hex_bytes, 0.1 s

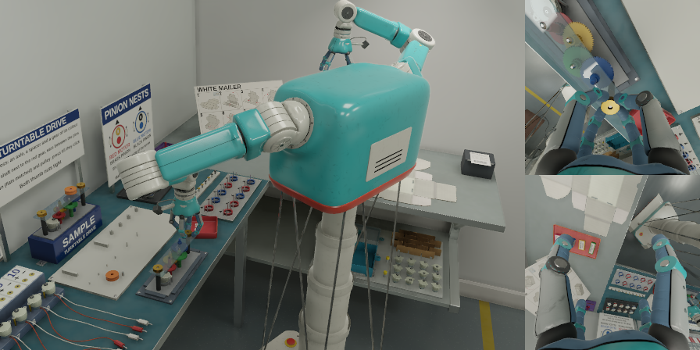R 292 487 1756, -2 100 0, -71 -1 -70, 126, tips 0 -73 123, 72 0 123, 0 72 123, -72 0 123. L -190 844 1229, 0 100 1, -99 0 15, 20, tips 0 12 121, 16 0 123, 0 -21 124, -16 0 122. Base. Camera 925, 2 46 89, 100 -5 0

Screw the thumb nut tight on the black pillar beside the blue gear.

800800800800800800000800800800800800800800800800800800800800800800800800800D2A80081380580E8008048007EB7FE7EC800804800800800
